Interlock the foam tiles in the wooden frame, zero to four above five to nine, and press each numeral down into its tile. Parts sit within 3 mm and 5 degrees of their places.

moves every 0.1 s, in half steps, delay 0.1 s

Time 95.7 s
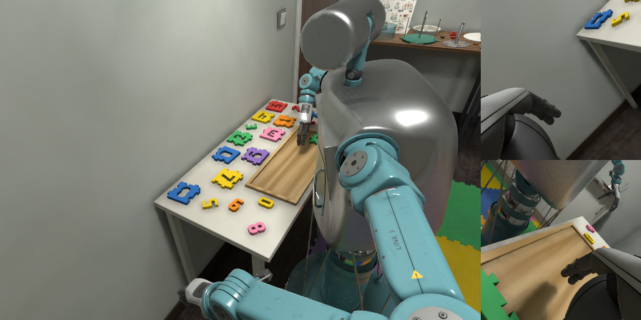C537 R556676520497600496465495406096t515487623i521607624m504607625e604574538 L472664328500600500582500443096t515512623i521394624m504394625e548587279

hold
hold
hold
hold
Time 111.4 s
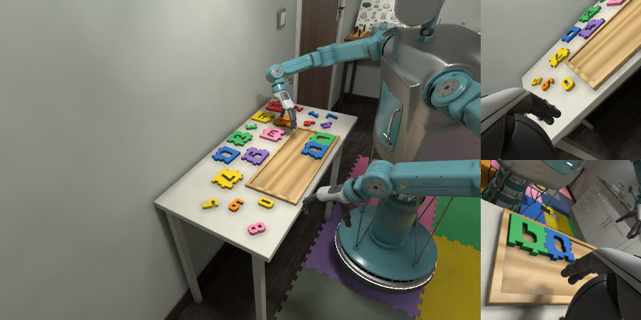C537 R542674551502600498528497404096t515487623i521607624m504607625e595618598 L552664395500600500584500446096t515512623i521394624m504394625e629587350

R449500582503556501500
R448500581503556501500
R448502581501558502500
R450508579501556502500
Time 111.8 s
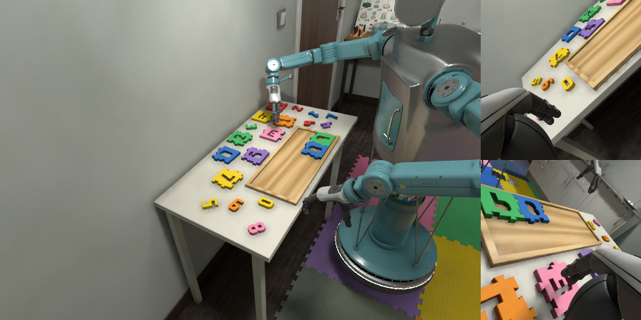C537 R531674569501600498486498401096t515487623i521607624m504607625e599616602 L552664395500600499584500446096t515512623i521394624m504394625e629587350

R453516577501554502500
R460526566501546502500
R467534551503536501500
R476532533503524501500
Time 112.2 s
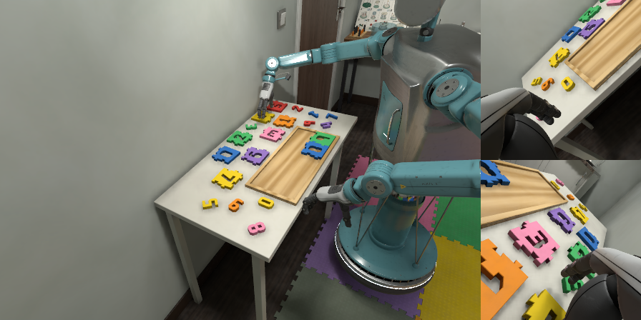C537 R521678584500600498451498413096t515487623i521607624m504607625e600617602 L552664395500600499584500446096t515512623i521394624m504394625e629587350

R486522519501514502500
R494512509
R498504504500502500500
hold
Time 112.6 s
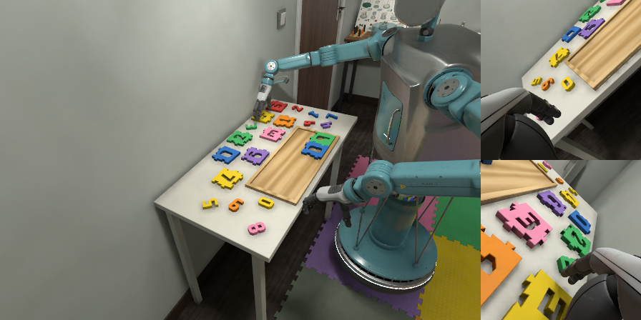C537 R518682588499600499443499418096t515487623i521607624m504607625e598619600 L552664395500600499584500446096t515512623i521394624m504394625e629587350

hold
hold
hold
R499510498t500505502i500495502m500496501
R499518498e495502496
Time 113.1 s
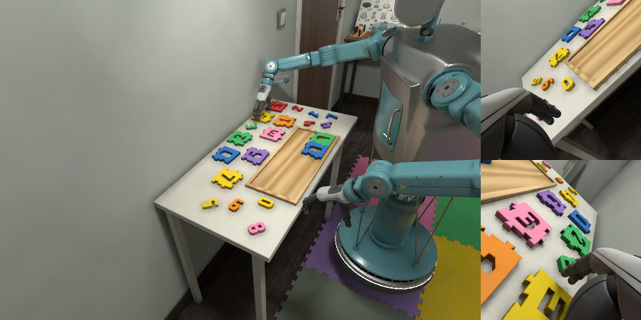C537 R518682588499600499442499418096t515487623i521606624m504607625e598619600 L552664395500600499584500446096t515512623i521394624m504394625e629587350

R499520498m500496500e495502496
R498514501501502502500t500505501i500495500m500496500e498504497
R498508501t500505500m500496500
R500504500500500500500i500496500m500495500
